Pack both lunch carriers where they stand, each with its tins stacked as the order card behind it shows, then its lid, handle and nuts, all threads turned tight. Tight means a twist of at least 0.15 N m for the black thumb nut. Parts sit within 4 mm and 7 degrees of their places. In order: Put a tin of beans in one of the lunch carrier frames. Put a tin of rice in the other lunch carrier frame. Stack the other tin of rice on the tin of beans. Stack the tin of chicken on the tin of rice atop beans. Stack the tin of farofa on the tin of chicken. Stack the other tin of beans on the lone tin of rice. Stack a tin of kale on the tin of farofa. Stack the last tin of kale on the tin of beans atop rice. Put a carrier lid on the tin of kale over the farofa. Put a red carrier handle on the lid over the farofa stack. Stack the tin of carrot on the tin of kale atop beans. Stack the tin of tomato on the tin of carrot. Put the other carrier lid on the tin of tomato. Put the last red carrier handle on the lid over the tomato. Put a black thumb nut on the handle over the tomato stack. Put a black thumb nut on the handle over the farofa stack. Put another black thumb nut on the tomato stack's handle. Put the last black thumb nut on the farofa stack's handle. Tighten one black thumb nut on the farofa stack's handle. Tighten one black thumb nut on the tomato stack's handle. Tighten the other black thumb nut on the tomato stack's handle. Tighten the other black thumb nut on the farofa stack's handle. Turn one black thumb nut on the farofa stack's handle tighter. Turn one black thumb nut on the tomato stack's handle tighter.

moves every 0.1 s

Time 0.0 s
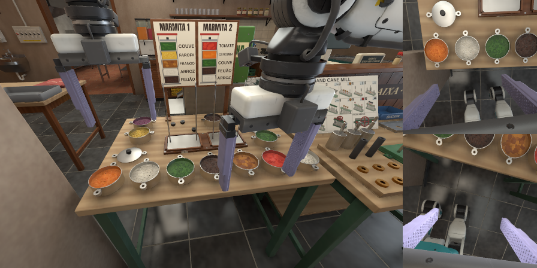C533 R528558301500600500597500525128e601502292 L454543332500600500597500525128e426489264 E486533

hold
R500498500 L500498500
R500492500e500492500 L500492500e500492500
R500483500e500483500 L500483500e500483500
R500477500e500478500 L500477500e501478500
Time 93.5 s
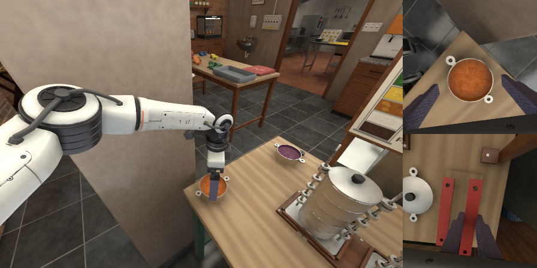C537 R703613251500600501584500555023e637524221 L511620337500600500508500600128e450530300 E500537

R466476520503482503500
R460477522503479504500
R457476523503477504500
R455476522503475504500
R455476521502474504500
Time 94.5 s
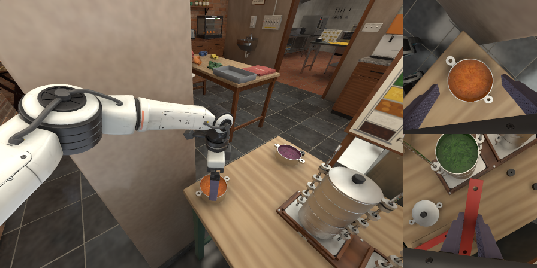C537 R657587275489599500503500600023e628501212 L511620337500600500508500600128e450530300 E500537

R461477526500464500500
R463476529501462499500
R465477531501461499500
R467478533501461499500
R468478534502461499500
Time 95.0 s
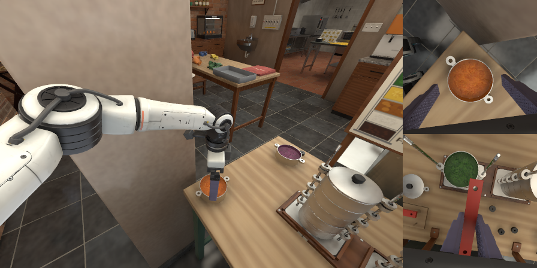C537 R637575290494600493435501576023e629501221 L511620337500600500508500600128e450530300 E500537

R468477533502461499500
R467476532503460500500
R465475531503460500500
R463474529503461500500
R459474526503461501500
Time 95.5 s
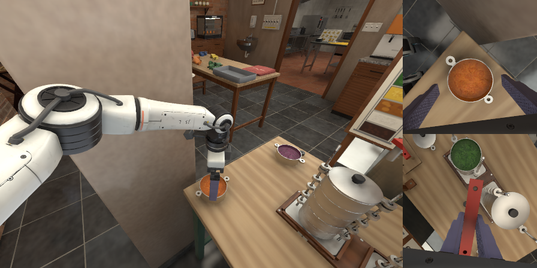C537 R619562307500600494401501511023e625496236 L511620337500600500508500600128e450530300 E500537

R458474522503462501500
R457474517503464501500
R458475512503468502500
R467480507502475502500
R478487503501484501500
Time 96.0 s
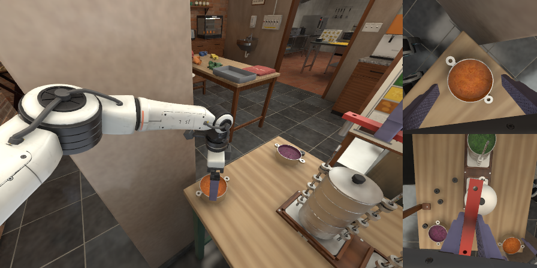C537 R597549315501600499413500450023e617488244 L511620337500600500508500600128e450530300 E500537

R489494501501492501500
hold
hold
hold
hold
R500500499
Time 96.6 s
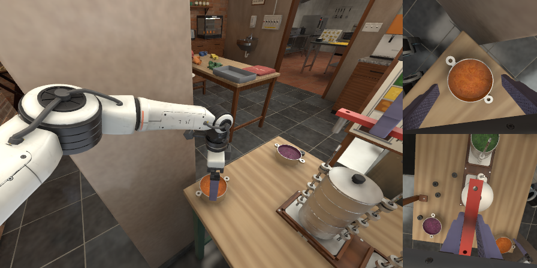C537 R594547316500600500417500444023e616488244 L511620337500600500508500600128e450530300 E500537

R499501491
R499502482
R499505479
R499508483499500500500
R499506491
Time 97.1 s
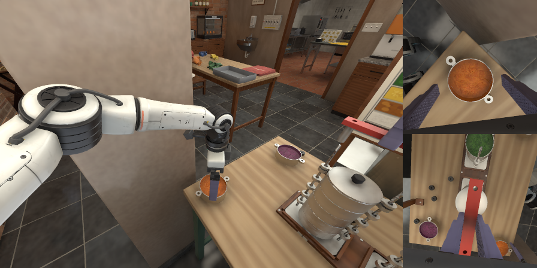C537 R594550308500600500417500444023e620490238 L511620337500600500508500600128e450530300 E500537

hold
hold
hold
R500500500
R500502500
R500507500
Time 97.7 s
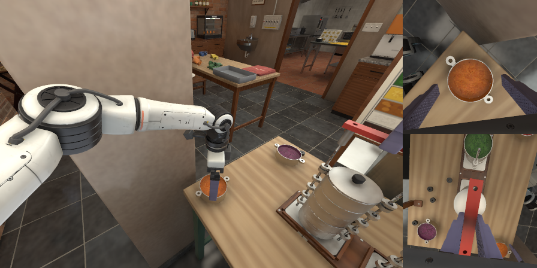C537 R594550307500600500417500444023e620490238 L511620337500600500508500600128e450530300 E500537

R501512500
R501514500
R500513500
R499508500
hold
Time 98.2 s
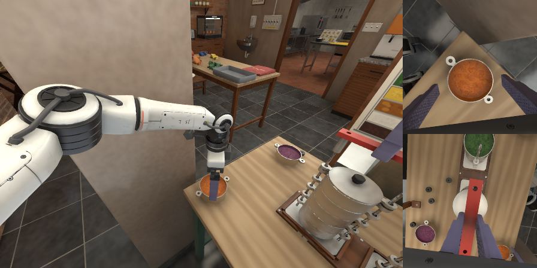C537 R594556307501600499417500444023e622492238 L511620337500600500508500600128e450530300 E500537

R500503499
hold
R500501499
R500496499501501502500
R500489500502502502500
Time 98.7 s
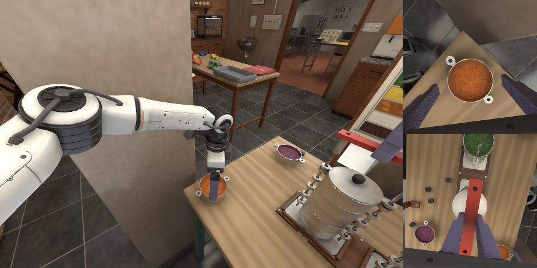C537 R593556307499600500417500445023e622492237 L511620336500600500508500600128e450530300 E500537

R500491500
hold
R500503500
R500506500
R500508500
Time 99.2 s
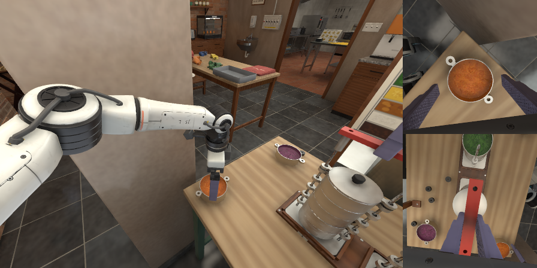C537 R594555307499600501416500446023e622493237 L511620337500600500508500600128e450530300 E500537

R500507500
R500504500
hold
hold
R500509500
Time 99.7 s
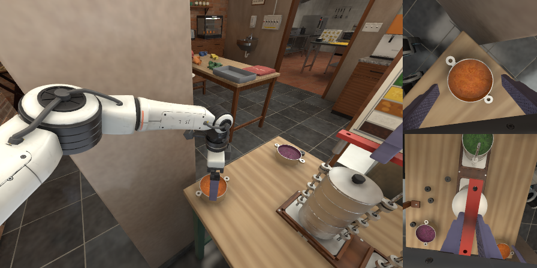C537 R593557307499600501416500446023e623493237 L511620337500600500508500600128e450530300 E500537

R500518500
R500524500
R500525500501500500500
R500520500
R500512500
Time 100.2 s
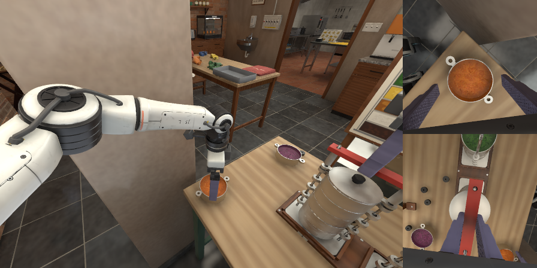C537 R594568307499600502416500446023e625497237 L511620337500600500508500600128e450530300 E500537

R499505500
hold
R500501500
hold
R500501500500500500523 L500502500
L500511500500501500500
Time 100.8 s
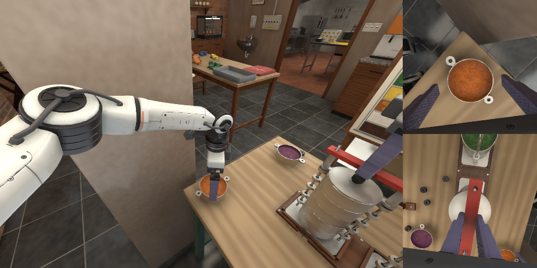C537 R594569307499600502416500446023e626497238 L511620337500600500508500600128e450530300 E500537

R500500500 L500521500
L500524500
L500521500500500500469
L501513500
L501506500
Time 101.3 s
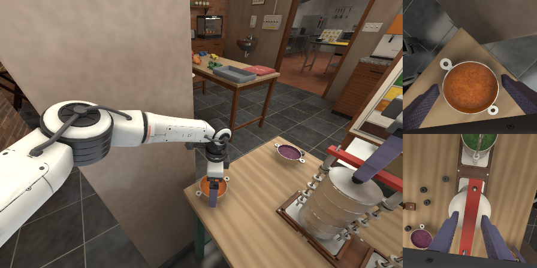C537 R593569307499600502416500446046e626497237 L511630336500600500509500600128e452536300 E500537

hold
hold
hold
hold
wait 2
R500492500 L500490500500500500490
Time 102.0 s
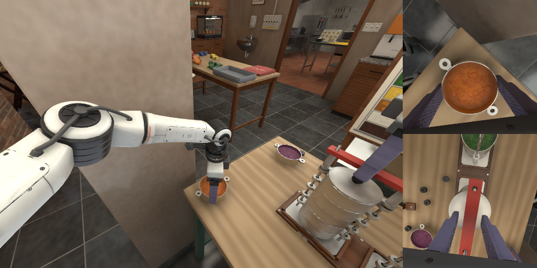C537 R593569307499600502416500446046e625497237 L511630336500600500509500600103e452536300 E500537

R500482500 L500479500
R497471499500499500500 L500463500500502500500
R493466497499498500540 L500451500500504500500
R484471493499496500540 L499445500500505500500
R473480490500495500540 L498444499500506500500
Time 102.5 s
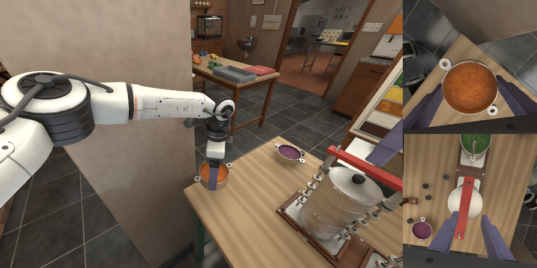C537 R588554305499600501419500442052e622492236 L511607336500600500515500599103e449525299 E500537

R462491486500494499540 L498444499500506500500
R455500483499493499540 L498444499500506500500
R453504482499492500540e488488507 L497445499500506500500
R453505482499492501525 L496445499500506500500
R453505483499492501500e486490512 L495445498499506500500
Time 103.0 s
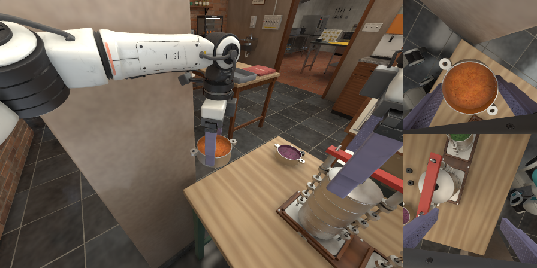C537 R564555296500600500427500431128e614484239 L509577336500600500526500596103e446511296 E500537

R454503483499493500500e490496518 L493445498500506500500e501475489
R463500486500495500500e494501519 L490446497500506500500
R474498490500497501500e496502515 L487449496500505500500
R486498495e499502508 L485461494500504500500
L485475494
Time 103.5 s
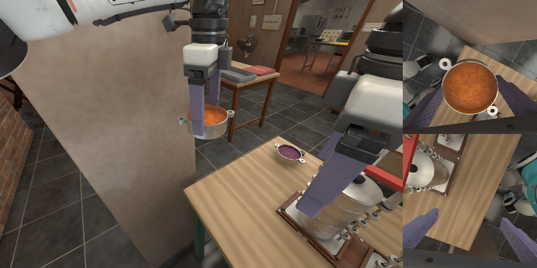C537 R549554290501600500432501426128e610482246 L503551333500600500535500594103e444499290 E500537

L491488497
hold
L500499500
hold
hold
L500500500 B500500496
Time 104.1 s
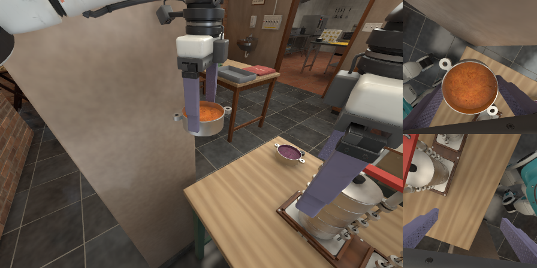C537 R550554290500600500432500426128e610483246 L501549333500600500535500594103e442498289 E500537

B501500488
B502500480
B503500472
L501499500500501500500 B504500464
B504500456
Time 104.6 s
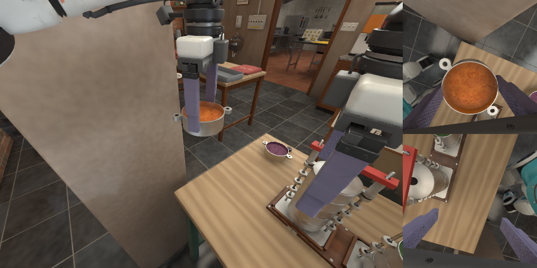C537 R550554290500600500432500426128e610483246 L501549333500600500536500593103e442498289 E500537

R501500499 B504500449
B505500443
L501499500 B506499438
L501500500 B507499433
B507500428
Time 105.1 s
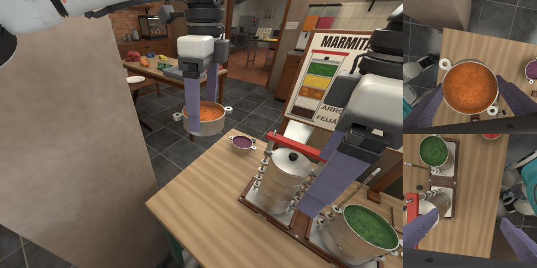C537 R550554290500600500432500426128e611483246 L502549333500600500536500593103e443498289 E500537

B507500424
B507499422
B507499420
L501499500 B508499419
B508500418
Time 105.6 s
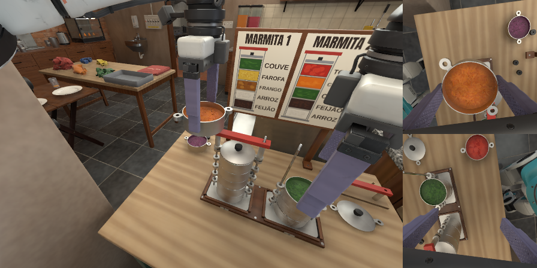C537 R550554290500600500432500426128e610483246 L502549333500600500536500593103e443498289 E500537

R500500500 B508500419
B507500420
B507499423
B507499426
B507499430
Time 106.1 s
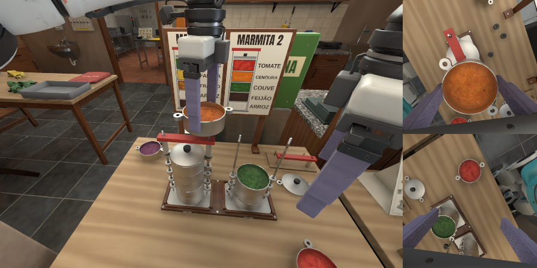C537 R550554290500600500432500426128e610483246 L502549333500600500536500593103e443498289 E500537

B506500434
B505500439
B505500445
L499499500 B505500452
B504500460
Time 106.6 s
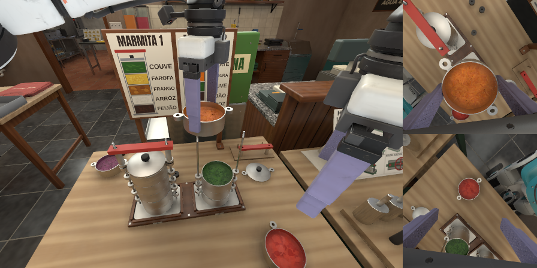C537 R550554290500600500432500426128e610483246 L502549333500600500536500593103e443498289 E500537

B503500467
B502500474
R499500500 B502500482
L498499500 B501500491
L498499500
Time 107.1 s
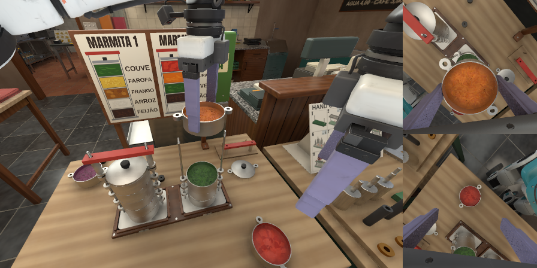C537 R549554290500600500432500426128e610483246 L501549333500600500536500593103e442498289 E500537

hold
hold
hold
hold
hold
L500508497
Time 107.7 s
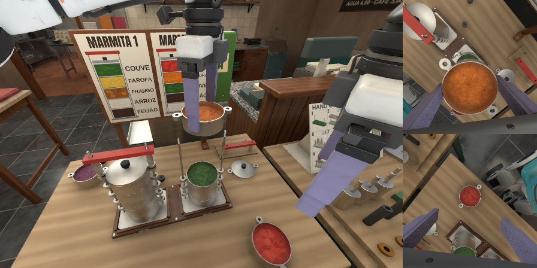C537 R550554290500600500432500426128e610483246 L501549333500600500536500593103e442498289 E500537

L500518495
L499524495
L499524497
L500520498
L500515499
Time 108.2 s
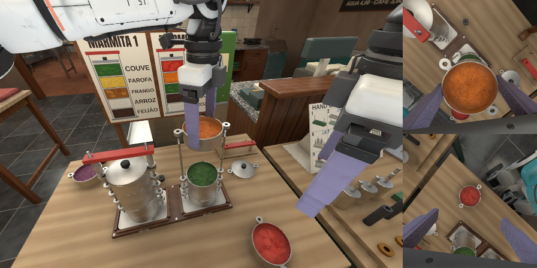C537 R550554290500600500432500426128e610483246 L501561331500600500536500593103e438502291 E500537

L500516500
L500520500
L500529500
L500538500
L500542500
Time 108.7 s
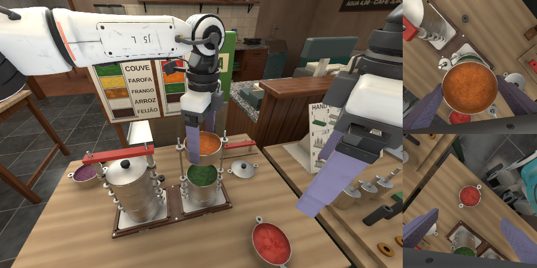C537 R550554290500600500432500426128e610483246 L501575331500600500536500593103e436508294 E500537

L500542500e497516506
L500539500e499514505
L500534500e500512504
L500524500e500510503
L500513499
